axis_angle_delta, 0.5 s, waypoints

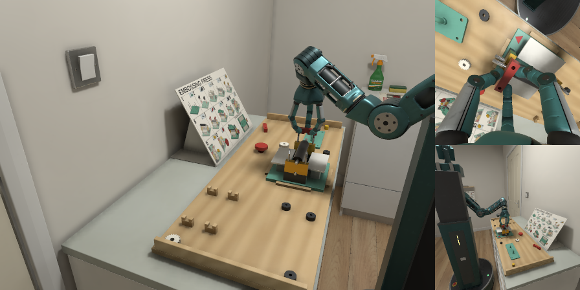R -134 -435 147, -2 3 -100, 100 2 -2, 26, tips 0 -17 157, 20 12 154, -21 12 152. Base. Camera 854 -300 528, -82 -38 -42, -42 91 -1

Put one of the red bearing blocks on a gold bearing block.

position: 0.0 0.0 -0.4; rotation: -0.99 -0.13 -0.08 0.2; gripper: 1.2; thumb: 0.0 0.6 -0.2; index: -0.3 -0.2 -0.1; middle: 0.1 0.0 0.0
base: 0.0 0.0 0.0
